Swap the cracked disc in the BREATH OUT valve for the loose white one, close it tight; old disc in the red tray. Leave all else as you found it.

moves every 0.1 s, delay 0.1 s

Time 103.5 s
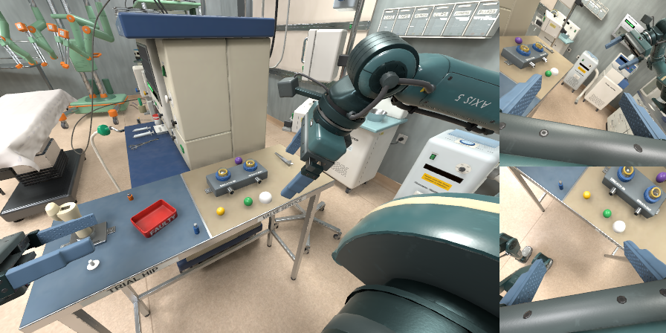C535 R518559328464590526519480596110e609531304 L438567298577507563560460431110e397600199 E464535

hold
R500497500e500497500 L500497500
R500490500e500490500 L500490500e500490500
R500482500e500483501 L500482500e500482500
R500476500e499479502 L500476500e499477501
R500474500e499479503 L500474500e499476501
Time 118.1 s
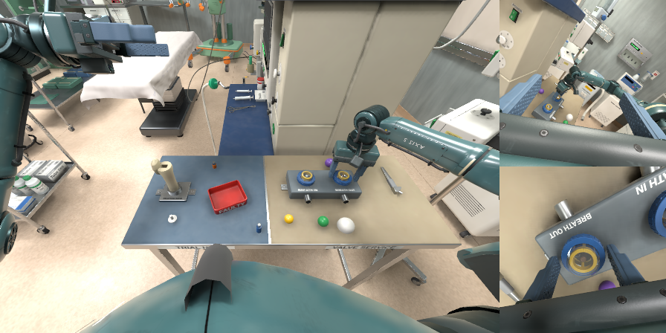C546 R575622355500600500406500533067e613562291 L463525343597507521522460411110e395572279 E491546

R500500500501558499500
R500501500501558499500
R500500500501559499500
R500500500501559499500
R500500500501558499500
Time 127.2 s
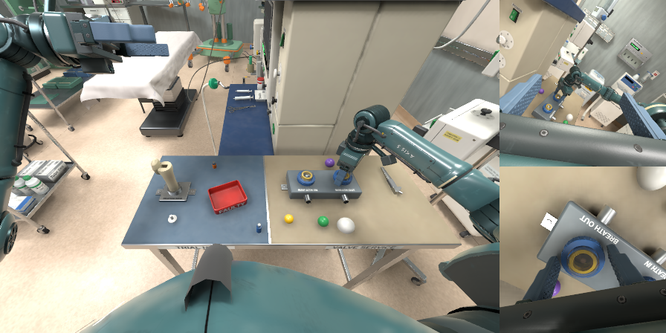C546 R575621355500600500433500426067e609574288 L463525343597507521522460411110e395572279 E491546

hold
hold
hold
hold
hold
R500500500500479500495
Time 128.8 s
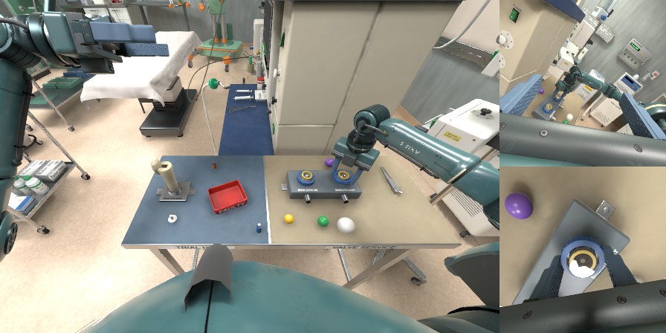C546 R575621354500600500580500440055e612569289 L463525343597507521522460411110e395572279 E491546

R501497501500448501500
R501497501500449501500
R501498501500452501500
R500500501500469501500
R499500500500488501500
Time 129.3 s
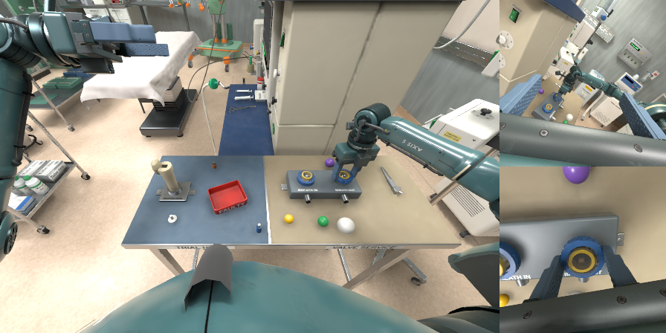C546 R575620355500600500597500523055e612566290 L463525343597507521522460411110e395572279 E491546

hold
hold
R500501500
R500502500500501500512
R500502500
R501501500500500499500
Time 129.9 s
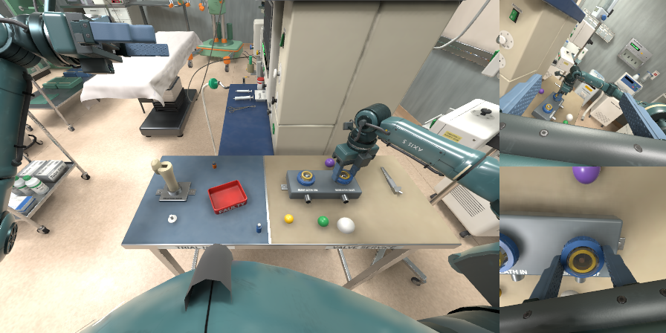C546 R575620355499600500596500528059e613566290 L463525343597507521522460411110e395572279 E491546

hold
R500500500500501500500
R500498501505506500500
R500496501510512499500
R501495501512515499500
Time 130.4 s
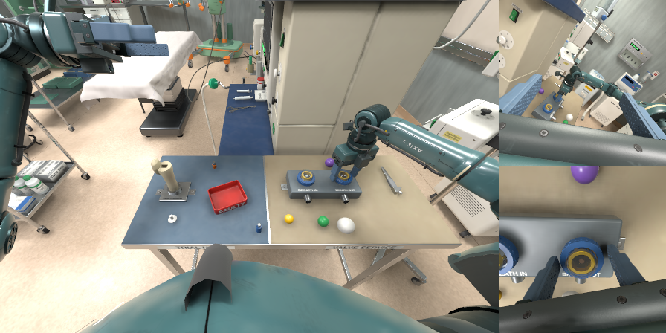C546 R575620355500600502597499524067e613566289 L463525343597507521522460411110e395572279 E491546

R501495502512516499500
R501495502512516500500
R500494502513515501500
R500494501513515501500
R500495501512514502500
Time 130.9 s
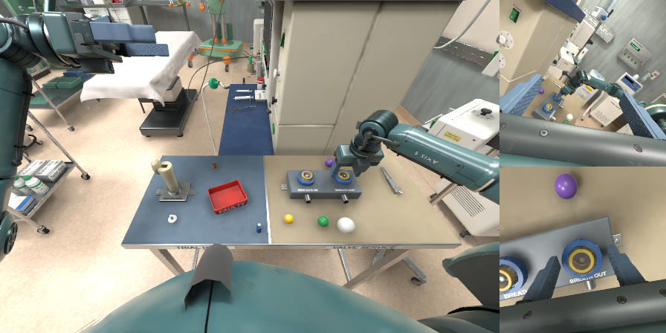C546 R575618355504597523600497496067e618564283 L463525343597507521522460411110e395572279 E491546

R500497501508509502500
hold
hold
R500500500499500500484
hold
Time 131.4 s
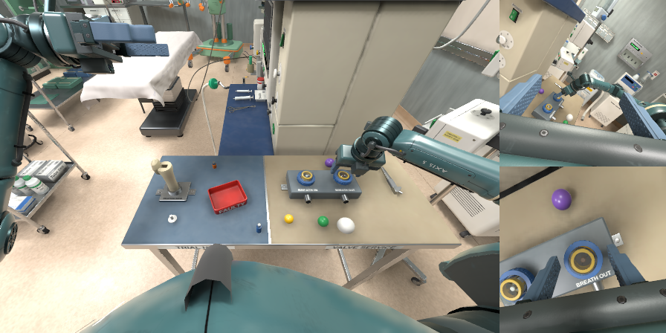C546 R575616356506594534598501482067e620563279 L463525343597507521522460411110e395572279 E491546

hold
hold
R500500500500500499485
hold
hold
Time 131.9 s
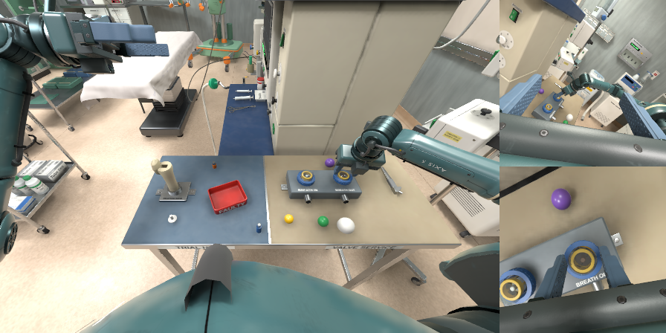C546 R575616356506594533598500482042e620563280 L463525343597507521522460411110e395572279 E491546

hold
hold
R500500500500500500496
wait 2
R500497500
R500493500
R500492500
R500495500
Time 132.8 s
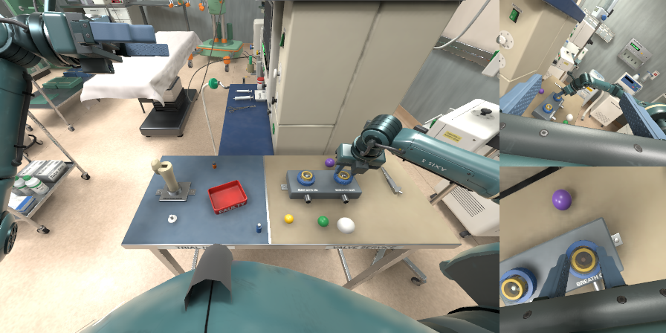C546 R575615356506594533598500482039e620563280 L463525343597507521522460411110e395572279 E491546

R500497500
R500496500
R500485500
R502474498
R512471489500504501500
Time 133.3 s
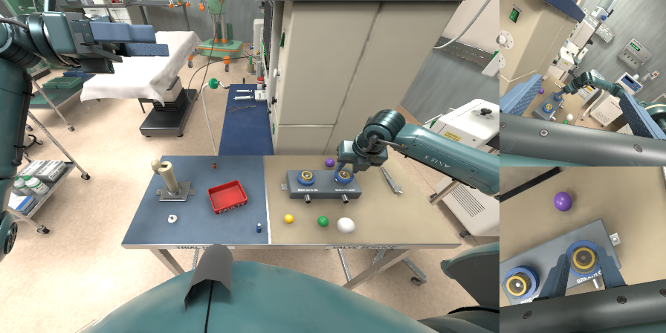C546 R575611355507594533598499482039e620562280 L463525343597507521522460411110e395572279 E491546

R525477478500508501500
R534486469500511500500
R537494466500513500500
R537501465500513500500
R536508466500512500500
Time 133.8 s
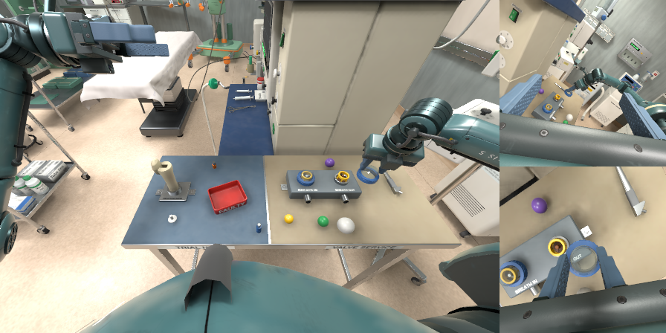C546 R588601344511594532595500468039e629549268 L463525343597507521522460411110e395572279 E491546

R533519469500511499500
R526529475500509499500
R515532485500505500500
R507529493500502500500
R502517499
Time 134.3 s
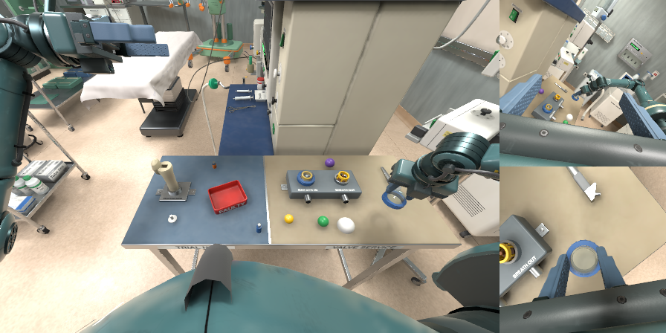C546 R602612330516594530588500452039e632534255 L463525343597507521522460411110e395572279 E491546

R500506500
hold
hold
hold
R500511500
R500522500
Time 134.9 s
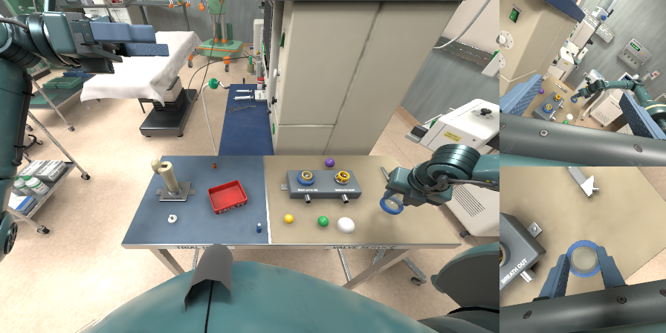C546 R603616330516594530588500452039e632535256 L463525343597507521522460411110e395572279 E491546

R500526500
R500522500
R500517499
R500512500
R500508500
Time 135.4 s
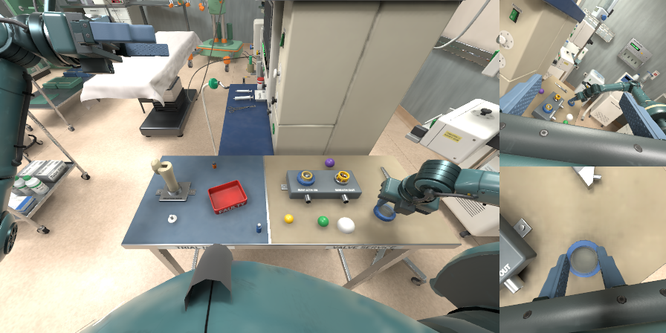C546 R603627330516594530588500452039e632541259 L463525343597507521522460411110e395572279 E491546

R500504500500500500512
hold
hold
hold
hold
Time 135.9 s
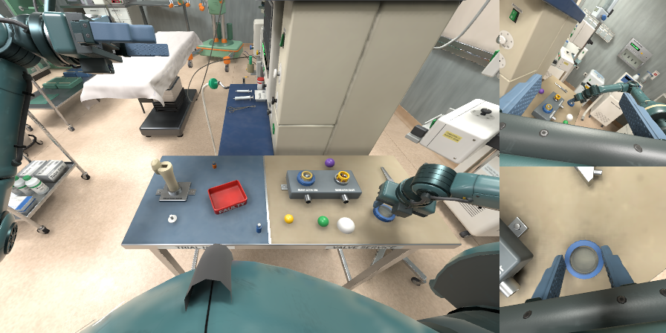C546 R603629330516594530588500452051e631542259 L463525343597507521522460411110e395572279 E491546

hold
R500483501500500500503
R498466502
R490454509500497500500
R481455517499494500500
R470468528499490500500
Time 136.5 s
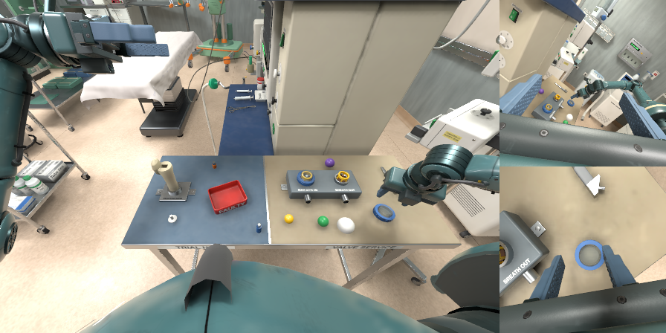C546 R600615332516594531589500455054e632538258 L463525343597507521522460411110e395572279 E491546

R461482535499487501500
R457494539500485501500
R457501539500486500500
R464507532500488500500
R473510523500491500500e483520525
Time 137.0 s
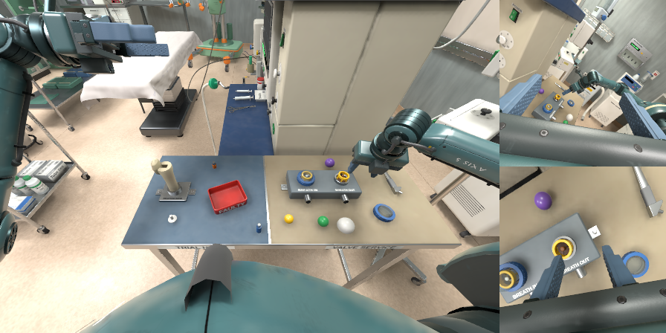C546 R580608350508594533597500477054e626557273 L463525343597508521522460411110e395572279 E491546

R487507512501495500500
hold
R500501500
hold
R500500500
hold
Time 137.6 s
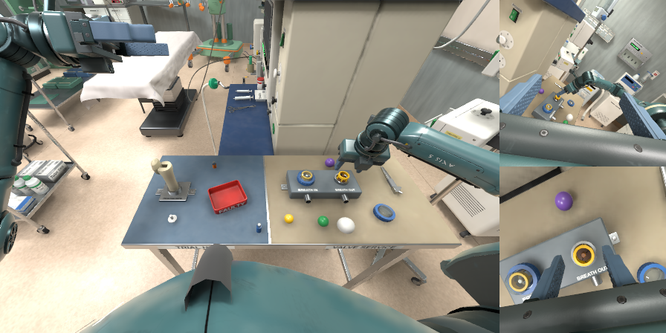C546 R575611355506594534599500483054e621562279 L463525343597507521522460411110e395571279 E491546

R500505499500500500491
R499514498
R499519498
R499517499
R499512499
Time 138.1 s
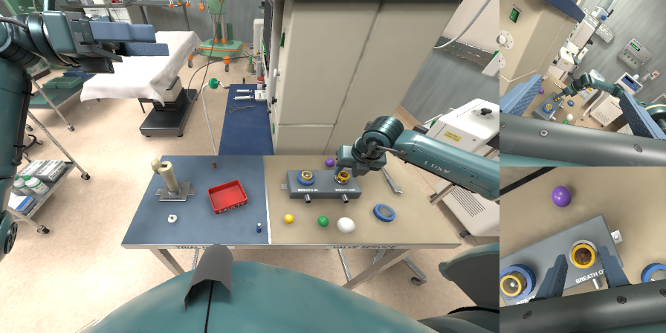C546 R575616354506594534598500483045e621563279 L463525343597507521522460411110e395571279 E491546

R500508499
hold
hold
R500500500500500500486
hold
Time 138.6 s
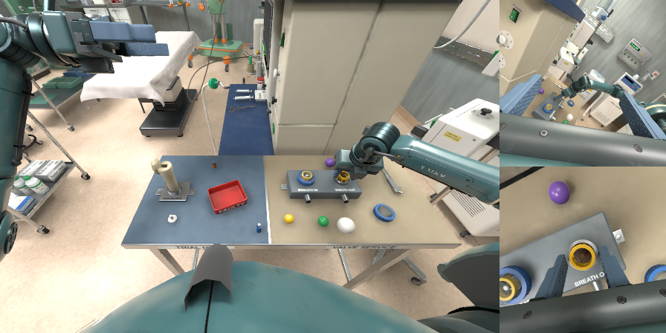C546 R575619354506594534598500483045e620564279 L463525343597507521522460411110e395571279 E491546

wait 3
R500500500500500500497
hold
hold
R500492500
R500483501
R503472501500501500500
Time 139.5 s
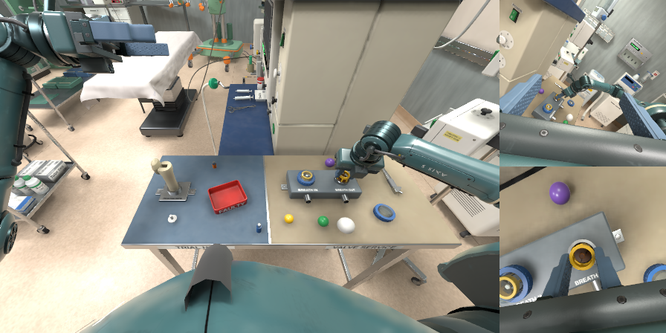C546 R575617354506594534598500483033e621564279 L463525343597507521522460411110e395571279 E491546

R510467500500503500500
R527473501500506500500
R543486501499510500500
R552497501499512500500
R551504500500512500500
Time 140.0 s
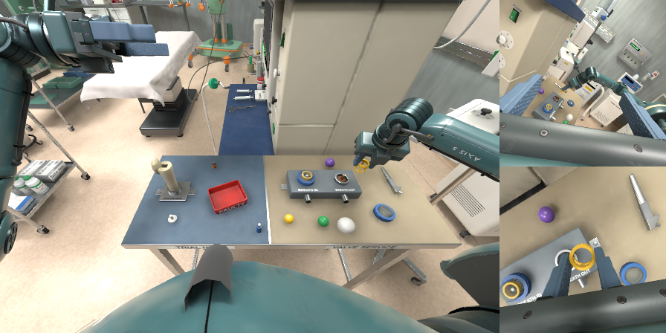C546 R588605355509594532596500472033e624557276 L463525343597507521522460411110e395571279 E491546

R546515500501510499500
R538525500501509499500
R525530499
R511527499500502500500
R502517499
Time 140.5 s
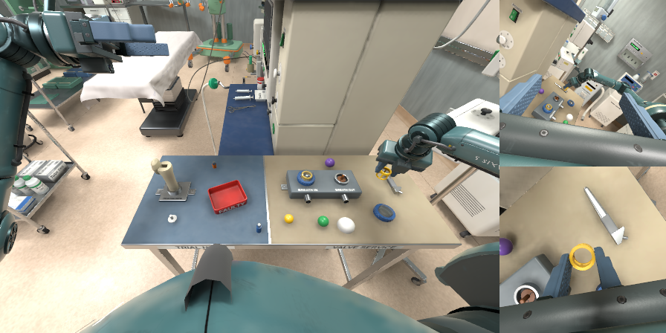C546 R607616355514594531591500458033e627553269 L463525343597507521522460411110e395571279 E491546

hold
hold
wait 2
R500509500
R500518500
R500521500
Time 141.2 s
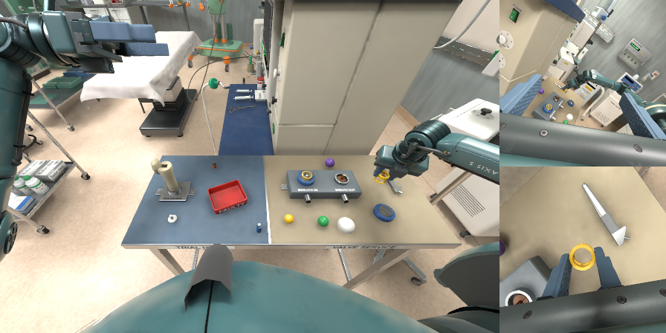C546 R607619355514594531591500458033e627555270 L463525343597507521522460411110e395571279 E491546

R500517500
R500514500
R500510499
R500506500
R500504500500500500512
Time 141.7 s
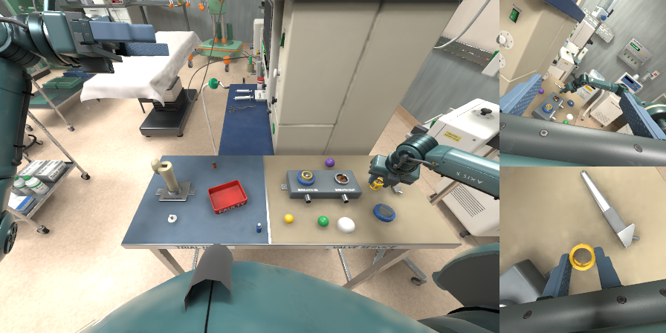C546 R607628355514594531591500458033e626558270 L463525343597507521522460411110e395571279 E491546

R500502500
hold
hold
hold
hold
R500485500500500500497
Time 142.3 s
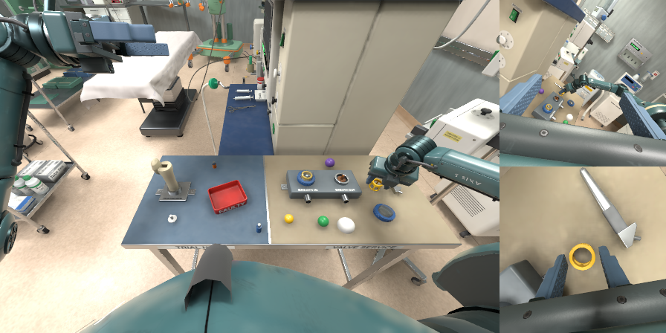C546 R607629355514594531591500458045e626559270 L463525343597507521522460411110e395571279 E491546

R498469500
R490458501500498500500
R480457501500496500500
R466467501499492500500
R454480500499490500500
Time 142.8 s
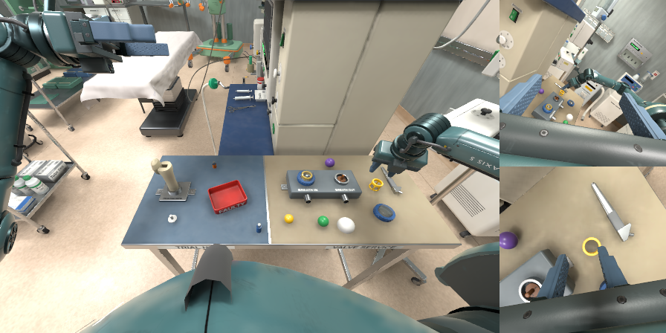C546 R602612355513594532592500462042e627554270 L463525343597507521522460411110e395571279 E491546

R447493500500488500500
R448500501500488501500e488514518
R458507500500490501500
R469509500500493500500
R484508500
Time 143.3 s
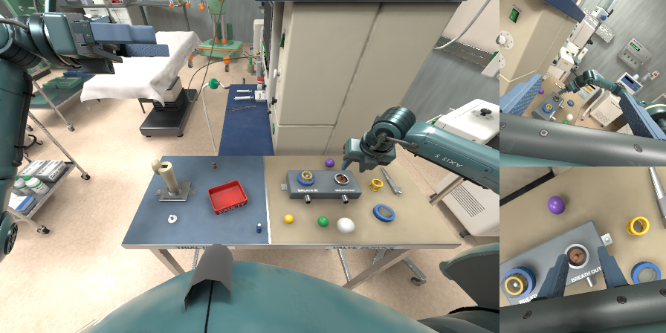C546 R577611354507594534598500481042e622561278 L463525343597507521522460411110e395572279 E491546

R494503500
hold
hold
R501509500500500500476
R500517500
R500519500
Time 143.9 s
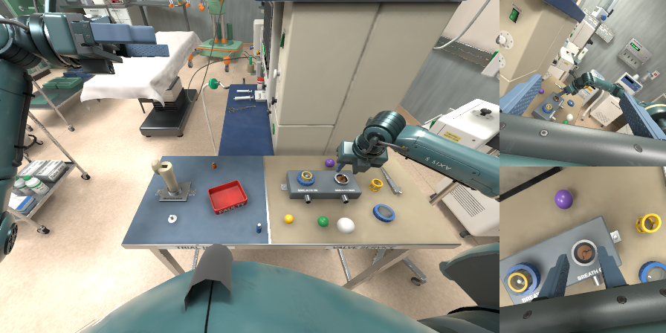C546 R575613354506594534598500482036e621563279 L463525343597507521522460411110e395572279 E491546

R500514500
R500509500
R500505500
hold
hold
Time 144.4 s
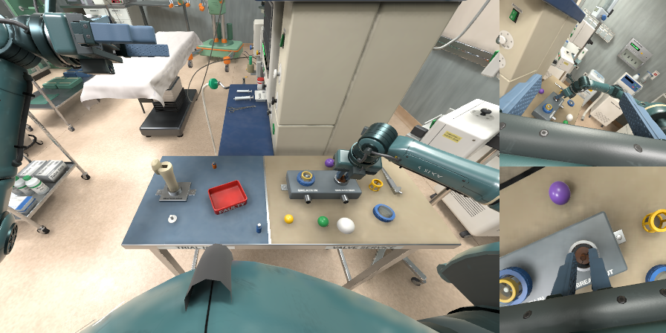C546 R575620354506594534598500482018e620565279 L463525343597507521522460411110e395572279 E491546

R500500500500499500489
hold
R500500500500500500500
R500500500500500500497
hold
